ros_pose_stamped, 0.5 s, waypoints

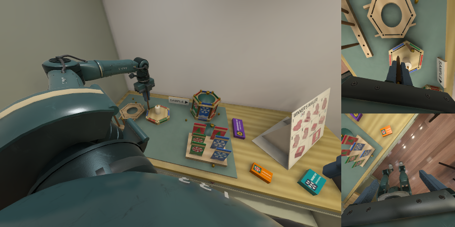R 330 -126 398, 0 0 -100, 0 -100 0, 110. L 360 587 168, 0 0 -100, 99 11 0, 10. Base. Head 48 44. Camera 84 61 594, 48 54 -69, 74 -67 0
right_pose: {position: {x: 0.3296, y: -0.1255, z: 0.3978}, orientation: {x: -1.000, y: 0.000, z: 0.000, w: 0.000}}
right_gripper: {position: 0.1100}
left_pose: {position: {x: 0.3601, y: 0.5873, z: 0.1678}, orientation: {x: 0.666, y: 0.746, z: -0.001, w: 0.002}}
left_gripper: {position: 0.0105}
base: {forward: 0.0000, left: 0.0000, turn_left: 0.000}
head: {pan: 0.838, tilt: 0.766}

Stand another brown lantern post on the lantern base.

right_pose: {position: {x: 0.3295, y: -0.1255, z: 0.3978}, orientation: {x: -1.000, y: 0.000, z: 0.000, w: 0.000}}
left_pose: {position: {x: 0.4607, y: 0.6080, z: 0.1416}, orientation: {x: 0.669, y: 0.743, z: -0.002, w: 0.006}}
left_gripper: {position: 0.0000}
base: {forward: 0.0001, left: 0.0000, turn_left: 0.000}
